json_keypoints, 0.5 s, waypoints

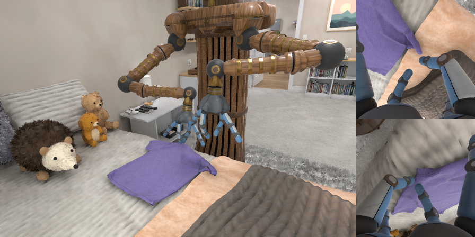R 417 -2 29, 38 0 -93, 93 1 38, 9, tips 0 -18 179, 139 0 163, 0 10 181, -133 0 168. L 547 264 193, 14 0 -99, -95 29 -13, 30, tips 0 25 179, 146 0 157, 0 -25 178, -146 0 157. Base. Camera 1304 660 618, -74 -56 -37, -59 81 -7
{"right": {"points": [372.2, -2.7, 140.2, 404.2, -2.5, 23.6, 430.8, -2.3, 34.5], "thumb": [0.0, -18.0, 179.3], "index": [139.0, -0.1, 163.4], "middle": [0.1, 10.3, 181.4], "ring": [-132.9, 0.0, 168.0]}, "left": {"points": [529.8, 264.0, 312.3, 522.9, 270.9, 190.2, 570.1, 256.4, 196.8], "thumb": [0.0, 24.7, 179.0], "index": [146.1, 0.0, 157.4], "middle": [-0.2, -24.7, 178.4], "ring": [-146.2, 0.0, 157.3]}, "base": [0.0, 0.0, 0.000]}

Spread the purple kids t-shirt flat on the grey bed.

{"right": {"points": [372.0, -2.8, 141.8, 389.2, -2.8, 19.2, 445.6, -2.3, 42.2], "thumb": [0.0, -31.0, 178.3], "index": [145.4, -0.1, 157.7], "middle": [0.1, 30.6, 178.1], "ring": [-145.9, 0.0, 157.0]}, "left": {"points": [529.8, 264.1, 312.3, 522.5, 271.1, 190.1, 570.5, 256.3, 196.9], "index": [146.5, 0.0, 157.7], "middle": [0.3, -24.8, 178.3], "ring": [-146.0, 0.0, 157.0]}}
